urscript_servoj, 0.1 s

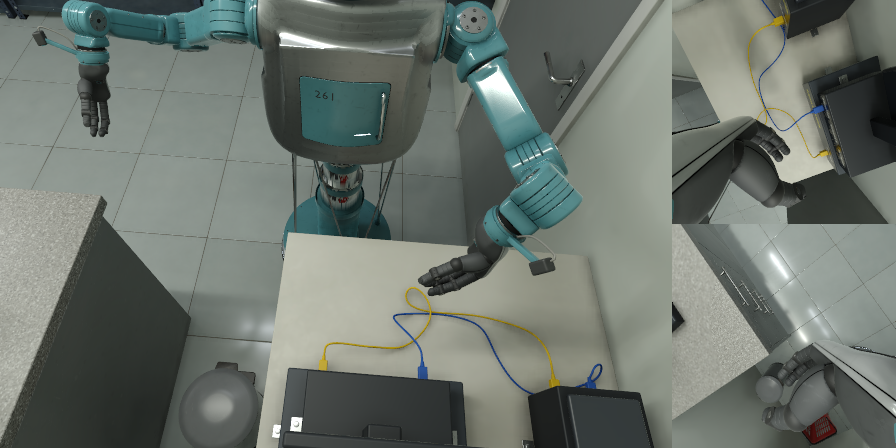R joints -39 32 84 128 79 -98 145, 220 -560 180, 92 12 -37, -34 -20 -92, 45, tips 15 17 124, 21 77 125, 4 76 126. L joints 71 31 -29 85 75 -107 153, 568 174 276, 36 -84 -41, 17 -37 91, 45, tips 15 -17 125, 21 -77 125, 4 -77 125. Torso joints 380. Base. Camera 846 25 936, -49 -2 -87, -8 100 3
servoj([-0.6794, 0.5533, 1.4609, 2.2269, 1.3874, -1.7134, 2.5385]) # right
rq_move(136) # right
set_thumb([0.015, 0.017, 0.124]) # right
set_index([0.021, 0.077, 0.125]) # right
set_middle([0.004, 0.076, 0.126]) # right
servoj([1.2382, 0.5332, -0.5137, 1.4843, 1.3083, -1.8722, 2.6739]) # left
rq_move(136) # left
set_thumb([0.015, -0.017, 0.125]) # left
set_index([0.021, -0.077, 0.125]) # left
set_middle([0.004, -0.077, 0.125]) # left
set_torso([0.380])
set_base([0.000, 0.000, 0.0000])

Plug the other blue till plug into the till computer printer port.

halt
